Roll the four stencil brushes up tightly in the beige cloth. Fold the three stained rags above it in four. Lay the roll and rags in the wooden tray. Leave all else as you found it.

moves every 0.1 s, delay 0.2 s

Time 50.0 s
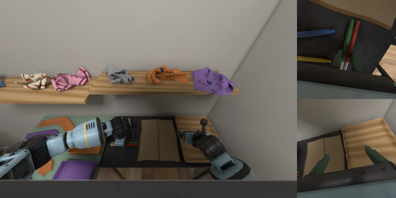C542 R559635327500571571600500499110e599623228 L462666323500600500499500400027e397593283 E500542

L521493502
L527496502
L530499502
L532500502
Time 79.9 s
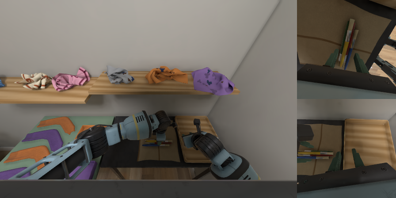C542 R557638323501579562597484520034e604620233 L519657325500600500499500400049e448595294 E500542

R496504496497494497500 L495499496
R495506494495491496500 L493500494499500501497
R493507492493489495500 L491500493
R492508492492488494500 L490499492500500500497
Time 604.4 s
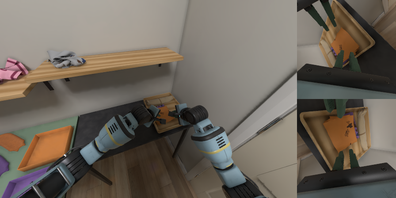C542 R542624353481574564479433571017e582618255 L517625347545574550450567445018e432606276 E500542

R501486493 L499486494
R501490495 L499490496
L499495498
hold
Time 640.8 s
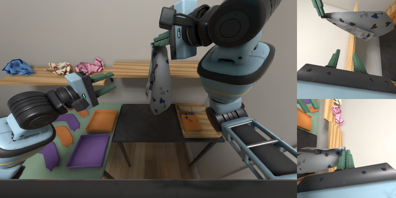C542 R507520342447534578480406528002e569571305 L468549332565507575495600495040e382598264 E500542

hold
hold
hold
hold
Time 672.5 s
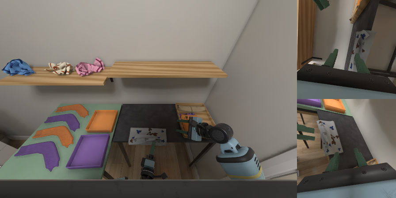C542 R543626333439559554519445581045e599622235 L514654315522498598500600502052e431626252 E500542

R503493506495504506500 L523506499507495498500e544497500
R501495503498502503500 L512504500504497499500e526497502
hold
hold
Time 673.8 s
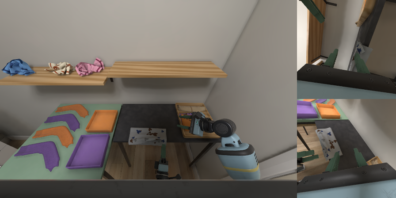C542 R545622336437556554528452583045e592625238 L525656315514486598503599514052e450626252 E500542

hold
R500501500
hold
hold
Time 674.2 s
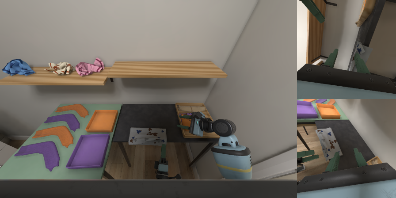C542 R545622336437556554528452583045e582627238 L525656315514486598503599514052e450625252 E500542

hold
R500504499499500500500e509500499 L500504499e500504497
R500514499498500500500e530501498 L501514496498500500500e499514491
R500525498498500500500e545504498 L501523495e498525488
R501527498e547506500 L501527496e498530490
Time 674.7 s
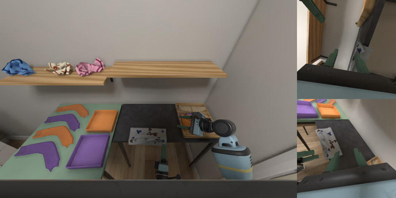C542 R545623336437556554529453583045e584627238 L525656315514486598503599514052e450626251 E500542

R500524500e544505503 L500526500e499529493
R499518502e537504507 L500520503e498527496
R500517502e535502508 L500518503501500500500e497526496
R500511502502500501500e534500510 L500513503e496526496
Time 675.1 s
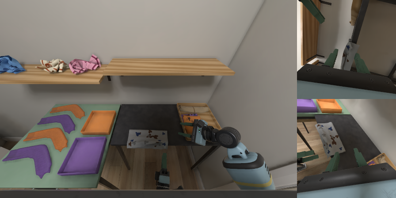C542 R545625325437558552529455584045e602620228 L525658303514488598503599512052e450628237 E500542

Re532495512 L500505503502500500500e494522495
R500498501502499500500e522491510 L500499503e497511497
R500497501501499500500e509493504 Le499502499
Re501497500
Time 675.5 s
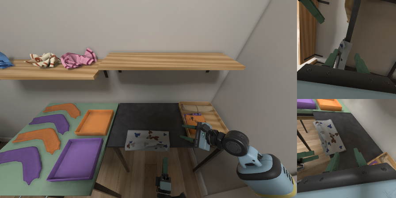C542 R545620319437556553529453584045e617609225 L525653297514486598503599513052e448628227 E500542

hold
hold
Re495505498
Re486513496
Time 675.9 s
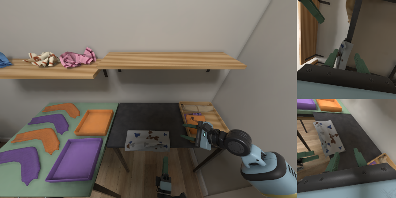C542 R545619319437556553528453583045e619607226 L525652298514486598503599514052e449628227 E500542

Re479518494
Re476519494
Re475518495
Re480514496
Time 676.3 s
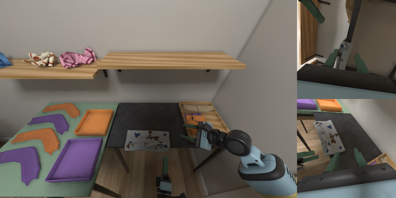C542 R545619318436556553528453583045e614611224 L525652297514486598503599514052e448628227 E500542

R500501500 L500500500
hold
hold
L500500500500500500508
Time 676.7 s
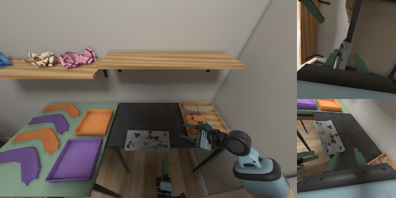C542 R545619319437556553528453583045e606617223 L525652297514486598503599514052e449628227 E500542

L501500501
L502500503499500500500
L502499505497499501500
L502499505497499501500
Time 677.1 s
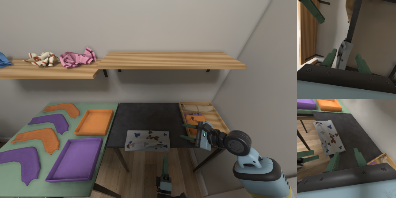C542 R545619319437556553528453583045e606617223 L525652298514486598503599514060e449628227 E500542

L502499505497499500500
L502499505498499500500
L502499505498499501500
L502500505497499501500
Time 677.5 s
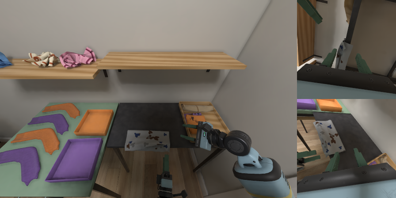C542 R545619319437556553528453583045e606617223 L526652300513490599502599510060e449628227 E500542

L502499505
L502499505
L501499506
L501500506
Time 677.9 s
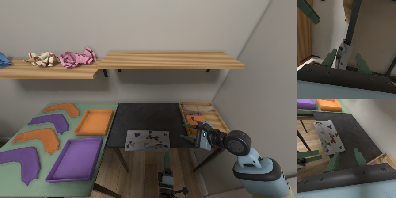C542 R545619319437556553528453583045e606617223 L527651302512493599501600507060e451628228 E500542

L501500505
L501499505
L501499506
L501500506
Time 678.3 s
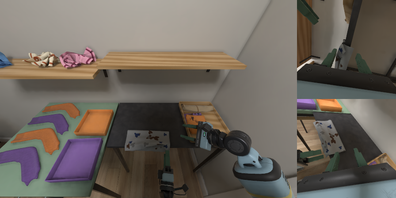C542 R545619319437556553528453583045e606617223 L527651304512493599501600507060e451627229 E500542

L501500505
L501499505
L501499506
L500500506
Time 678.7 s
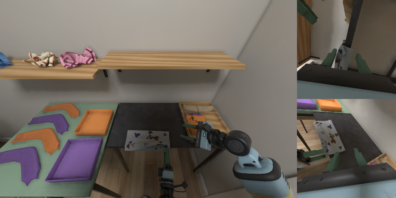C542 R545619319437556553528453583045e606617223 L528651307512493599501600507060e452627230 E500542

L500500505
hold
hold
hold
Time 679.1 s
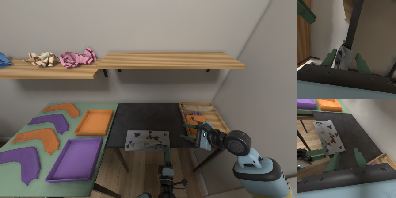C542 R545619319437556553528453583045e606617223 L528651309512493599501600507060e453627232 E500542

L500500500500500500495
L500499500
L500498500500500500495
L500497500500500500495
L500497500500500500495
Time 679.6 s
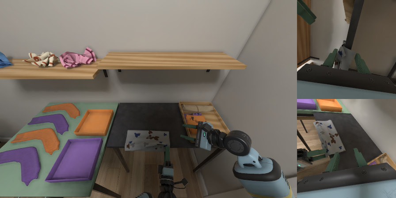C542 R545619319437556553528453583045e606617223 L528650309512493599501600507055e453626232 E500542

L500497500500500500495
L500497500500500500495
L500497500500500500495
L500498500500500500495
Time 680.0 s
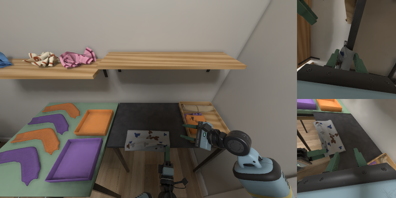C542 R545619319437556553528453583045e606617223 L528649309512493599501600507043e452627232 E500542

L500498501500500500495
L501499501500500500495
L501499500500500500495
L500500499500500500496
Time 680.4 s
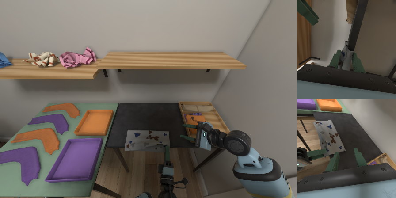C542 R545619319437556553528453583045e606617223 L528648309512493599501600507035e452627231 E500542

hold
L500500500
hold
hold
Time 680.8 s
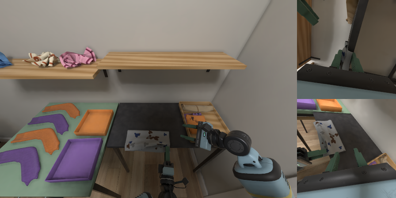C542 R545619319437556553528453583045e606617223 L528648309512493599501600507029e452627231 E500542

L500500501
L500500502
L500500503
L500500503
L500500502
L500500500
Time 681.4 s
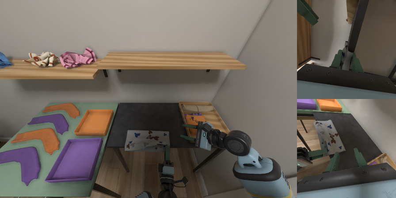C542 R545619319437556553528453583045e606617223 L528648310512493599501600507029e452627232 E500542

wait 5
L500500500500499500495
L500499500
L501499500500500500495
L500500500500500500500
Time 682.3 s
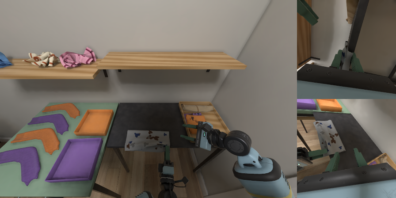C542 R545619319437556553528453583045e607617223 L528648310511493599501600507024e453627232 E500542

L500500500500500500495
hold
L500500500500500500496
hold
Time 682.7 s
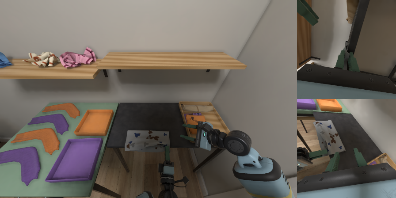C542 R545619319437556553528453583045e606617223 L528648310511493599501600507014e453627232 E500542

L500500500500500500497
hold
L500500500500500500497
hold
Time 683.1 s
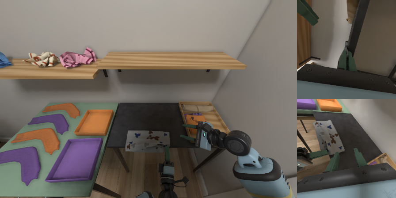C542 R545619319437556553528453583045e606617223 L528648310511493599501600507004e453627232 E500542

hold
L500500500500500500505
hold
hold
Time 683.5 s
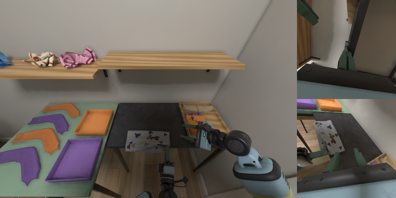C542 R545619319437556553528453583045e606617223 L528648310511493599501600507003e453627232 E500542

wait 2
R500502499499501503500 L499494500
R500504499498503506500 L499487501500501500500
R499506499496504508500 L497481502499502500500
R499507498495505509500 L495477504498503501500
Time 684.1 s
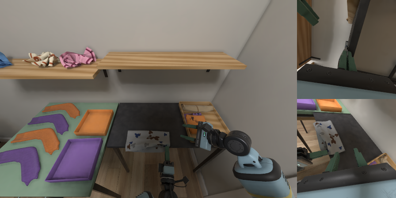C542 R545619318436555553530454584045e606617222 L528647310511493599501600507003e452627232 E500542

R498507498496504509500 L493476506496504501500
R498507499496503509500 L492477507495505501500
R498506499496503509500 L491477509495506501500
R497506499496503508500 L490478510495506501500
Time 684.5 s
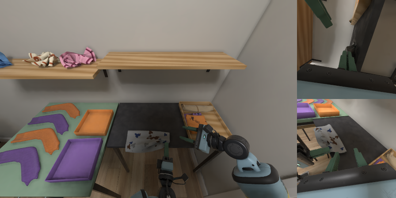C542 R544622318433550554540463584045e603619218 L526637312515497599500600503003e446628230 E500542

R497507499496502507500 L489479511494506501500
R496508499496501506500 L489481512493506502500
R496508499496501506500 L488481513493506502500
R496508499496502506500 L488482513494506502500
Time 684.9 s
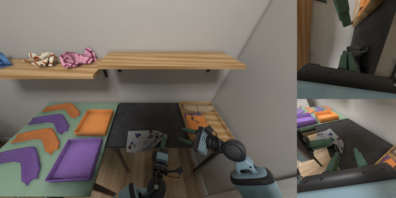C542 R543625317429545554547474584045e601620215 L522628316524506597498600495003e438628230 E500542

R497506500497501505500 L491485511495505501500
R497505500498501504500 L494489508496504501500
L496495505497502501500
hold
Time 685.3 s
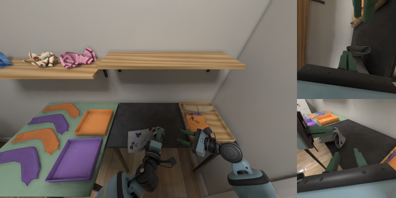C542 R541628317426542553551483584045e598621214 L517620321533515593495599486003e431627236 E500542

L500500500
hold
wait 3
R496501500500500501500
R492502500499500503500
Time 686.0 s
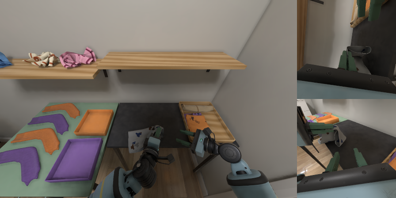C542 R541628317426541553552484584045e597622214 L516619323534518592494598484003e430627238 E500542

R487504500498499505500
R484505501498499506500e486506502
R482505501498500506500
R482506501497500506500
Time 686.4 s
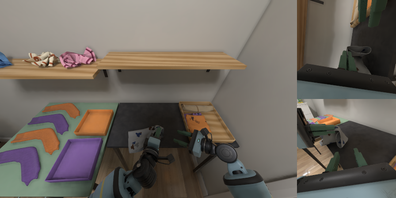C542 R537630317423538552552489585045e595622214 L516619323534518592494598484003e430627238 E500542

R482505501497500506500
R483505501498500506500
R486504500499500505500
R490503500499500503500
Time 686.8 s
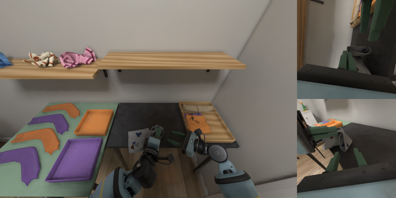C542 R528632318420532550552497585045e589625215 L516619322534518592494598484003e430627238 E500542

R495502500499500502500
hold
hold
R500500500
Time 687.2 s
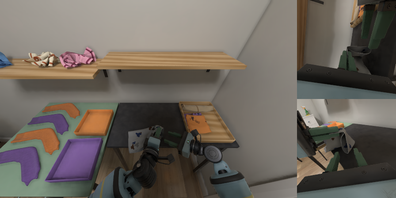C542 R525633318418529550552500585045e586626215 L516619322534517592494598484003e430627238 E500542

R498501501
R496501502
R495501503
R495502503
R495502503
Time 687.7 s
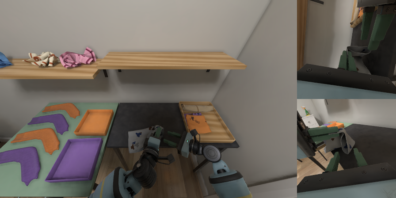C542 R524633318418529550552500585045e585626216 L516619322534517592494598484003e430627238 E500542

R495502502
R496501502
R496501503
R495501503
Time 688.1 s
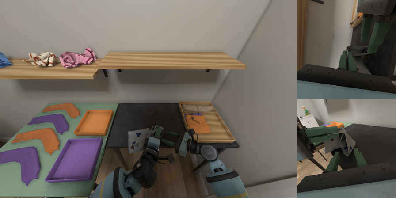C542 R522634319418529550552500585045e584626217 L516619322534518592494598484003e430627238 E500542

R495502502
R495502502
R495502503
R495502503
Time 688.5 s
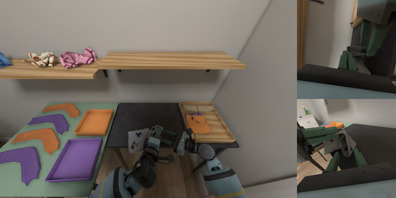C542 R520634321418529550552500585045e583627218 L516619322534518592494598484003e430627238 E500542

R495502502
R495501502
R495501503
R496502503
